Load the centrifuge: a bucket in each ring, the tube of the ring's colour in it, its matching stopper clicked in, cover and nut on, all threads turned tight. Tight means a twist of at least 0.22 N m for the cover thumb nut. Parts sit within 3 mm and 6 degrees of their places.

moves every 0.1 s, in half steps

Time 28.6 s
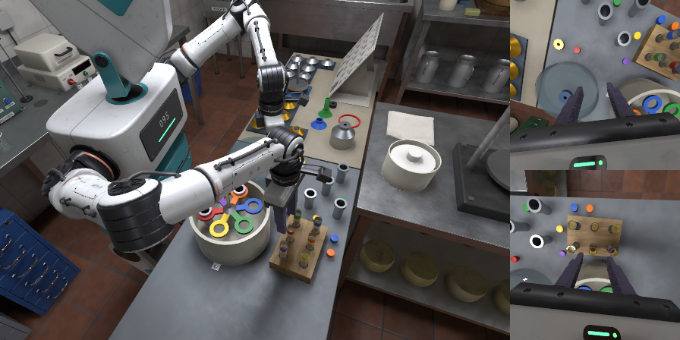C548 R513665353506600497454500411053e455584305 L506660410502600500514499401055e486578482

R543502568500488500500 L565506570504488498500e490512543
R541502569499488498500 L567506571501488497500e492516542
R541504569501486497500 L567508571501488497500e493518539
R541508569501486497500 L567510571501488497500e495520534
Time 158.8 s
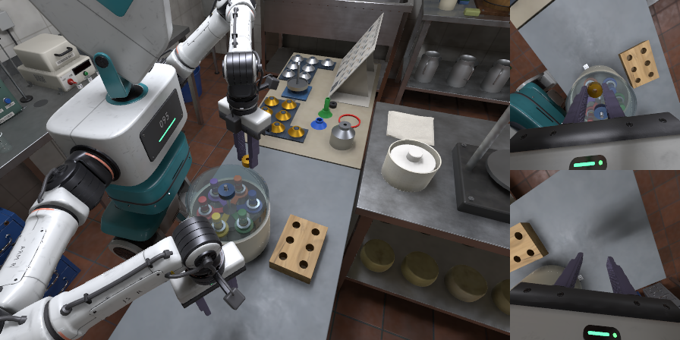C548 R472667301500600500416500445054e405607267 L485638380500600500574500433033e481566457

L443474428500482500500e472480431
L445486431498480501500e472486436
L455500446498482501500e477492449
L469512462498486501500
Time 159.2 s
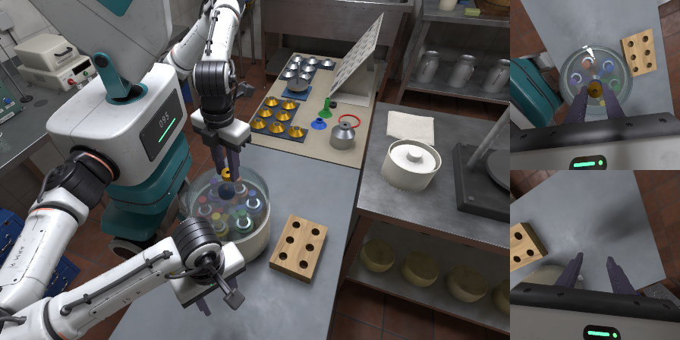C548 R472667301500600500416500445054e405607267 L474637366500600501583501444033e475563442

L485516479
L494514492
L499506498500500500500
L500502500
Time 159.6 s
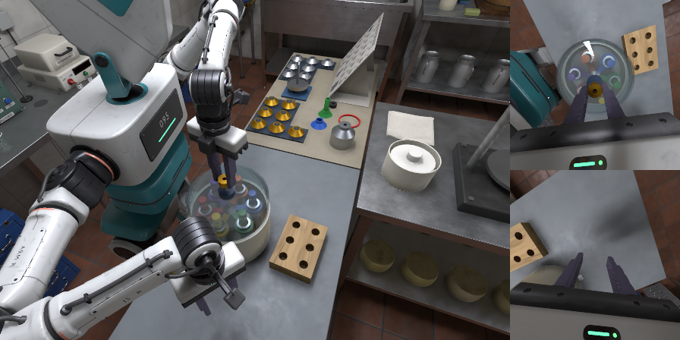C548 R472667301500600500416500445054e405607267 L472639364499600500584501446033e474563439

hold
hold
L501506502
L498514501
L498512501
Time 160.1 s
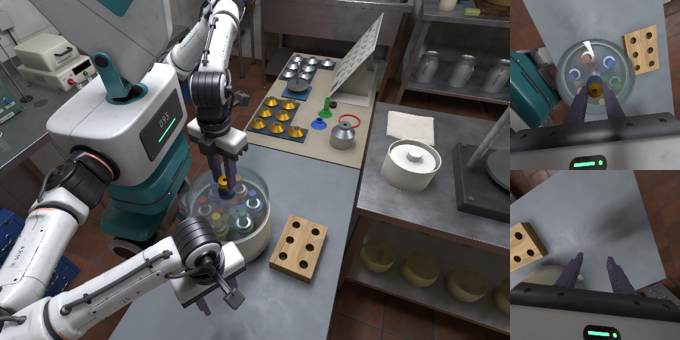C548 R472667301500600500416500445054e405607267 L472641364499600500584501446033e475564439

L500508500
L500506500
L500508500
L500512500
